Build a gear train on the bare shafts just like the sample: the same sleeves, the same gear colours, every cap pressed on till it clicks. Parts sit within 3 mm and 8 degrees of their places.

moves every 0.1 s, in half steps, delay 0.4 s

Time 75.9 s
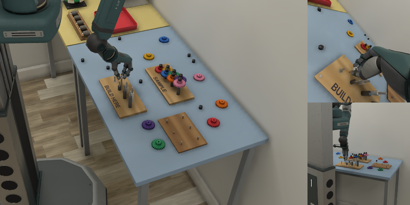C542 R479765573500600500584500555007t515533625i524556625m506555625e481629570

hold
Rt500503499
Rt500502499
hold
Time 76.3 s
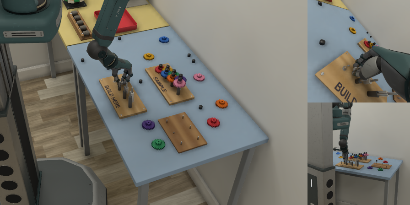C542 R479772573500600500584500555007t515533625i524556625m506555625e481636570

hold
Rt499502500
hold
R500500500t500501500i500499500m500499500
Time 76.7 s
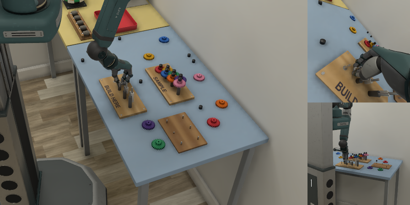C542 R479773573500600500584500555007t515533624i524556625m506555625e480636570

Rt500499500i500501500m500501500
Rt500496500i500504500m500503500
Rt500494500i500506500m500506500
R500492500t500488500i500512500m500516500
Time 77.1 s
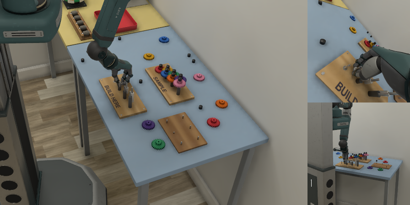C542 R479773574500600500584500555007t515533625i524556625m506554625e480636570

R500480500t501487500m500513500
R507458499t500495500m500508500
R517440498500502500500t500501500
R539430499500506500500
